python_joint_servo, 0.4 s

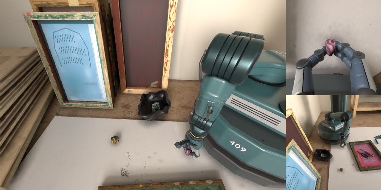R joints -48 -51 69 127 0 -16 116, 121 305 38, 0 0 -100, 96 -28 0, 9, tips 0 -16 122, 10 7 123, -10 7 123. Torso joints 19. Camera 42 639 622, 57 -49 -66, -66 -75 -1
arm.servo_j([-0.840, -0.890, 1.200, 2.212, -0.005, -0.271, 2.016])
arm.gripper.move(0.009)
arm.move_thumb(0.000, -0.016, 0.122)
arm.move_index(0.010, 0.007, 0.123)
arm.move_middle(-0.010, 0.007, 0.123)
torso.move(0.019)

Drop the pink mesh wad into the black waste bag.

arm.servo_j([-0.795, -0.871, 0.864, 2.422, -0.021, -0.148, 1.983])
arm.gripper.move(0.007)
arm.move_thumb(0.000, -0.015, 0.122)
arm.move_index(0.010, 0.006, 0.123)
arm.move_middle(-0.010, 0.006, 0.123)
